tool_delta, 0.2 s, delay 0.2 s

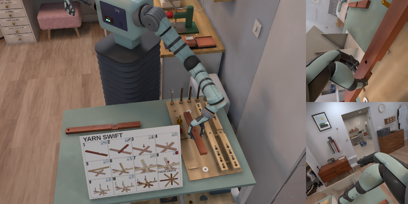R -320 590 1158, 75 42 -52, -56 -4 -83, 81, tips 13 -10 103, 18 89 104, 3 90 105. L 208 1093 833, 8 91 -41, 98 -1 18, 26, tips 13 -20 105, 20 -59 106, 5 -58 105. Base. Camera 1185, 0 72 70, 100 1 0

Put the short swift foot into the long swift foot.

R500500500500500500500 L470495411500500500485t502474491i499513497m500514495 B500500500
